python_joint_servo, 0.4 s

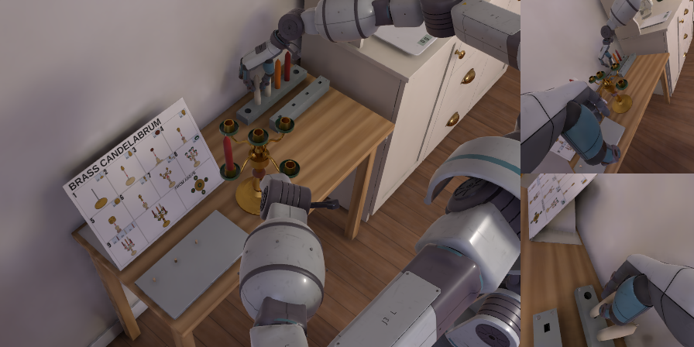R joints 84 27 -99 50 111 -35 -34, 891 -162 102, -1 0 -100, 71 70 -1, 9, tips 22 44 153, 30 74 155, 6 71 155. L joints 47 93 -53 143 63 -43 24, 417 290 320, 0 0 -100, -82 57 0, 65, tips 22 -15 153, 30 -100 155, 5 -100 155. Torso joints 551. Base. Camera -68 888 1485, 41 -45 -79, -75 -67 -1
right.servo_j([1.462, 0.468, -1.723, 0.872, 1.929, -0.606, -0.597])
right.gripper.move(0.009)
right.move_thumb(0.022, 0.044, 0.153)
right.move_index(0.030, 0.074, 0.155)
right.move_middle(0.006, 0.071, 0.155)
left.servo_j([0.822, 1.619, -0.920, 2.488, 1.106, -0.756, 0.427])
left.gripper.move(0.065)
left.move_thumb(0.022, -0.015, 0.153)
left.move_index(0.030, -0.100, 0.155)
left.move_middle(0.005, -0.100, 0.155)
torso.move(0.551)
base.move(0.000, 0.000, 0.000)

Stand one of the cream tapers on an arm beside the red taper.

right.servo_j([1.529, 0.507, -1.760, 0.960, 1.905, -0.615, -0.515])
right.gripper.move(0.000)
right.move_thumb(0.022, 0.053, 0.151)
right.move_index(0.029, 0.067, 0.153)
right.move_middle(0.006, 0.067, 0.153)
left.servo_j([0.823, 1.620, -0.918, 2.489, 1.107, -0.756, 0.428])
left.gripper.move(0.064)
left.move_thumb(0.021, -0.015, 0.153)
